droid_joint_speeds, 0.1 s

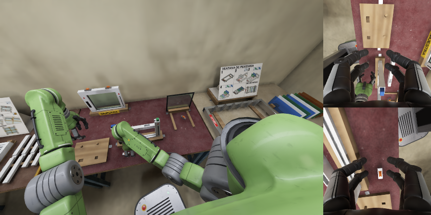R joints -33 -11 56 59 132 132 8, 432 26 72, 0 -1 -100, -91 40 0, 46, tips 18 -31 147, 18 31 146, -18 31 146, -18 -30 146. L joints 5 8 87 19 116 152 -83, 560 239 265, -1 0 -100, 97 -26 -1, 40, tips 18 28 147, 18 -28 146, -18 -28 146, -18 28 147. Torso joints 777. Base. Camera 104 -33 802, 60 -29 -75, -43 -90 0

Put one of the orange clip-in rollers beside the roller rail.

[-0.23, 0.42, -0.22, -0.21, 0.12, -0.12, 0.14, 0.64, 0.000, 0.000, 0.000, 0.000, 0.000, 0.000, 0.000, 0.000, 0.000, 0.000, 0.000, 0.000, 0.25, -0.08, 0.11, -0.05, 0.04, -0.04, -0.22, 0.68, 0.000, 0.000, 0.000, 0.000, 0.000, 0.000, 0.000, 0.000, 0.000, 0.000, 0.000, 0.000, 0.000, 0.000, 0.000, 0.00]
